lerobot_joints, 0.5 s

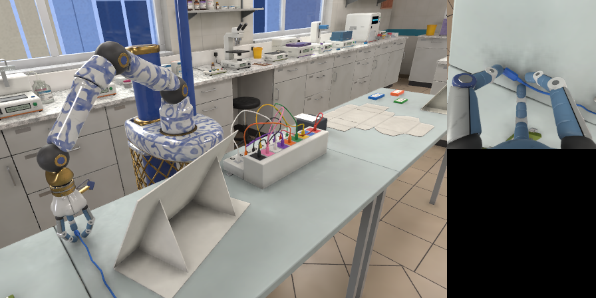R joints 64 55 -6 83 8 42 -74, 267 -501 21, 1 0 -100, 100 1 1, 34, tips 0 -43 147, 13 8 146, -14 8 146. Torso joints 583. Base. Camera 1071 -592 593, -70 58 -42, 65 76 -4
{"j1.pos": 64.0, "j2.pos": 54.9, "j3.pos": -5.8, "j4.pos": 83.1, "j5.pos": 8.0, "j6.pos": 41.9, "j7.pos": -73.7, "grip.pos": 24, "thumb_x.pos": 0.0, "thumb_y.pos": -43.5, "thumb_z.pos": 146.8, "index_x.pos": 13.3, "index_y.pos": 7.7, "index_z.pos": 146.5, "middle_x.pos": -13.8, "middle_y.pos": 7.6, "middle_z.pos": 146.5, "t1.pos": 583.1, "forward.pos": 0.0, "left.pos": 0.0, "turn_left.pos": 0.0}

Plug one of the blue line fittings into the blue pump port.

{"j1.pos": 64.1, "j2.pos": 55.4, "j3.pos": -5.7, "j4.pos": 83.0, "j5.pos": 8.0, "j6.pos": 41.5, "j7.pos": -73.7, "grip.pos": 23, "thumb_x.pos": 0.0, "thumb_y.pos": -41.3, "thumb_z.pos": 145.8, "index_x.pos": 13.8, "index_y.pos": 8.1, "index_z.pos": 146.6, "middle_x.pos": -13.2, "middle_y.pos": 7.3, "middle_z.pos": 146.4, "t1.pos": 583.1, "forward.pos": 0.0, "left.pos": 0.0, "turn_left.pos": 0.0}
